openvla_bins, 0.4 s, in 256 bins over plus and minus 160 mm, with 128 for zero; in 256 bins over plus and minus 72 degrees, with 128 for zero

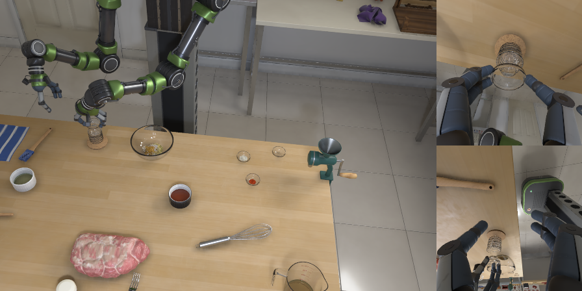R -714 -188 1863, 21 69 69, 15 -72 67, 74, tips 0 -46 145, 12 44 146, -12 45 147. L -523 -94 1798, -7 46 88, -99 4 -10, 52, tips 0 34 145, 12 -34 146, -12 -35 147. Base. Camera 1412, 5 -67 -74

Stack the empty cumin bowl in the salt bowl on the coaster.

128 128 128 128 128 128 150 128 128 128 128 128 128 128 128 128 125 144 145 128 127 129 75 128 128 128 128 128 128 128 128 128 128 128 128
